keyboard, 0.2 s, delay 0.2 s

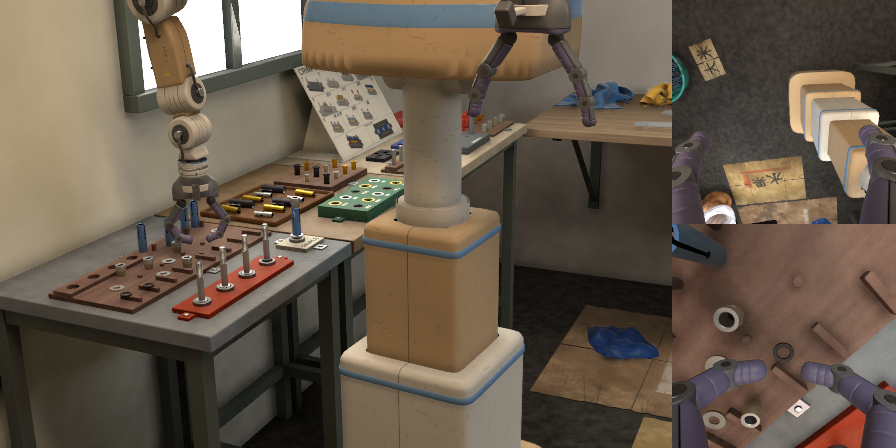R -301 615 1835, 1 100 0, 98 -1 21, 26, tips 0 -22 130, 0 21 131. L 231 226 1148, 0 100 0, -84 0 54, 126, tips 0 75 146, 0 -74 147. Base. Camera 641, -1 30 95, 100 3 0

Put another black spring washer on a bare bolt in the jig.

R> x1
